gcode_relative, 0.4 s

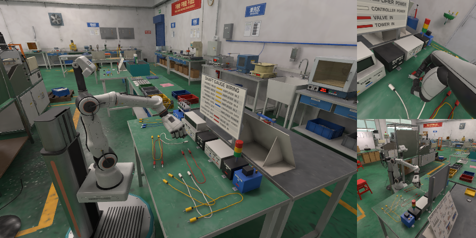R 531 169 916, 25 19 -95, 63 -78 1, 0, tips 24 53 154, 26 80 156, 9 64 89, -14 61 79, -31 59 72. Base. Camera 469 -904 1554, 4 91 -42, 100 -4 0

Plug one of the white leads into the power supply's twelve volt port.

G91 G1 X-1.3 Y-11.3 Z-14.6 A0.6 B0.2 C5.1 S0.0
